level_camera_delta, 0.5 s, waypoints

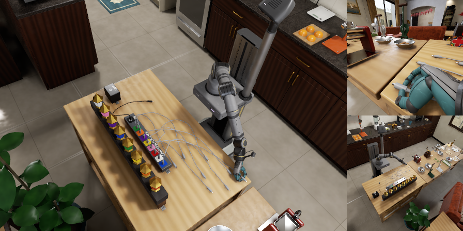R 479 1445 639, 51 73 -46, -72 7 -69, 4, tips 15 25 90, 16 46 91, 5 37 59. Base. Camera 1444, 4 80 60, 100 -5 0

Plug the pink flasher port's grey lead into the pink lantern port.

R499496499500500500496t500505498i501495497m500500496
